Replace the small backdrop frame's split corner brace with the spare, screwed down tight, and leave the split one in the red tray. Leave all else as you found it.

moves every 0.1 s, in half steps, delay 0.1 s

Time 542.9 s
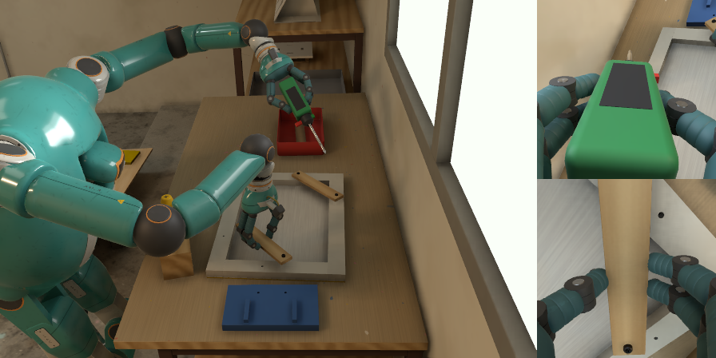C532 R487698510500600500422500437027t500478645i512523646m488522646e444646449 L509644572542557430410537476035t500527644i512474646m488474646e425626656

R457512513
R449516514500496500500
R453514515
R467514510
R484512505
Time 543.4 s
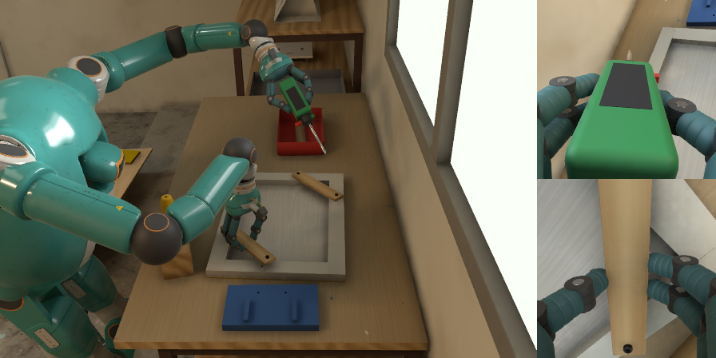C532 R476702514500600500423500436027t500478645i512523646m488522646e442649447 L509644572542557430410537476035t500527644i512474646m488474646e425626656

R494514502
R498512502
R496508500
R492502499
R492500497
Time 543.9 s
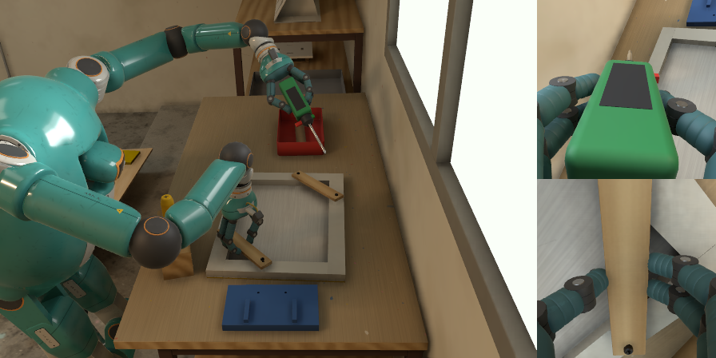C532 R475705514500600500423500436027t500478645i512523646m488522646e442651447 L510644572542557430410537476035t500527644i512474646m488474646e425626656

R494498498
R496500496
R498500496
R500500494
R502498494
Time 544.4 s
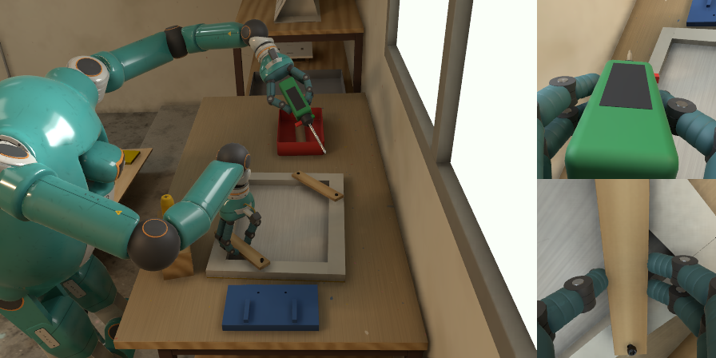C532 R474705513500600500424500435027t500478645i512522646m488522646e441651446 L510644572542557430410537476035t500527644i512474646m488474646e425626656

R504500496
R506500498
R506500498
R506498500
hold
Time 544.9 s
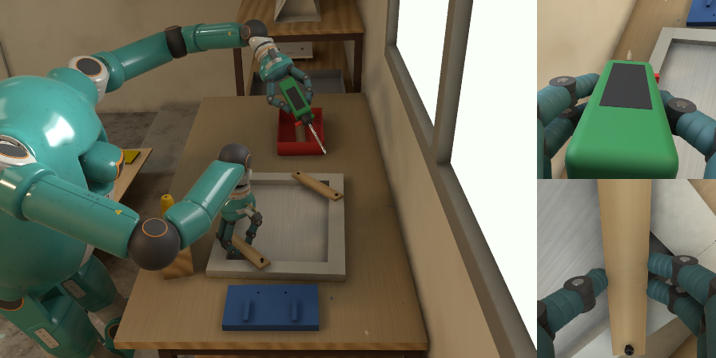C532 R475705513500600500424500435027t500478645i512522646m488522646e441651446 L509644572542557430410537476035t500527644i512474646m488474646e425626656

R502500502
R500500502
R498498502
R498496500
R498498496
